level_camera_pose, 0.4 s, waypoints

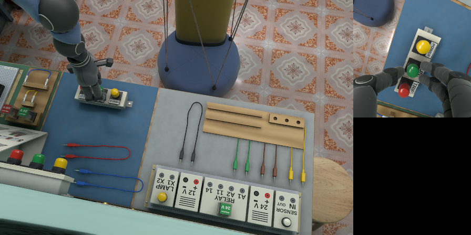R -286 862 428, 0 100 0, 12 0 -99, 30, tips 0 -27 176, 15 26 178, -15 26 178. Base. Camera 949, -2 94 34, 100 2 0
R428716357500600500512500401030t500500500i500500500m500500500 B500500500

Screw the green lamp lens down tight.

R428707356500600500513500401050t500487500i500513500m500513500
